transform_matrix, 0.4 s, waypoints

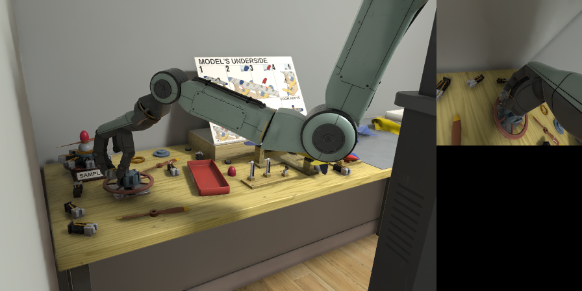R 374 509 882, 5 11 -99, 59 80 12, 15, tips 20 40 148, 31 75 149, 8 73 149, -14 51 68. Camera -414 446 1196, 92 -23 -31, -24 -97 2
matrix: -0.808 0.587 0.055 0.374 0.589 0.800 0.111 0.509 0.021 0.122 -0.992 0.882; gripper: 0.015; thumb: 0.020 0.040 0.148; index: 0.031 0.075 0.149; middle: 0.008 0.073 0.149; ring: -0.014 0.051 0.068

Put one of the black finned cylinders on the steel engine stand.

matrix: -0.807 0.590 0.033 0.373 0.588 0.798 0.132 0.509 0.051 0.126 -0.991 0.873; gripper: 0.000; thumb: 0.023 0.071 0.135; index: 0.028 0.059 0.144; middle: 0.007 0.058 0.142
